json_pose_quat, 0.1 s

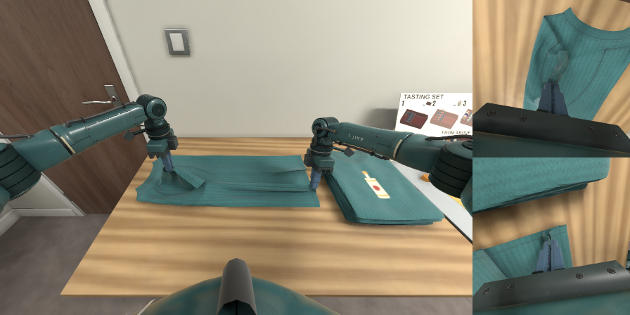R 521 -280 55, -30 -1 -95, -95 0 30, 3. L 544 234 122, -7 0 -100, 100 1 -7, 3. Base. Head 0 40. Camera 114 0 524, 77 0 -64, 0 -100 0
{"right": {"position": [0.521, -0.280, 0.055], "rotation": [0.109, 0.698, -0.699, -0.106], "gripper": 0.003}, "left": {"position": [0.544, 0.234, 0.122], "rotation": [0.025, -0.704, -0.710, 0.028], "gripper": 0.003}, "base": [0.000, 0.000, 0.000], "head": [0.002, 0.699]}

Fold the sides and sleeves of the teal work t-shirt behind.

{"right": {"position": [0.526, -0.280, 0.051], "rotation": [0.110, 0.698, -0.699, -0.105], "gripper": 0.000}, "left": {"position": [0.558, 0.234, 0.106], "rotation": [0.024, -0.703, -0.710, 0.026], "gripper": 0.006}}
